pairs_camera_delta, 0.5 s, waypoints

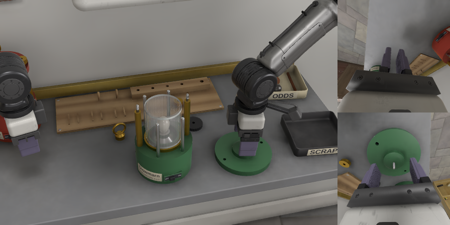R 181 62 1062, 0 76 65, 1 65 -76, 72. L -292 67 929, 1 75 66, -41 -60 69, 16. Base. Camera 786, 0 -76 -65

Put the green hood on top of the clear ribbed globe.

R: position x=+0 y=+21 z=+17 | L: position x=+0 y=+0 z=+0 | base forward=+0 left=+0 turn_left=+0.0
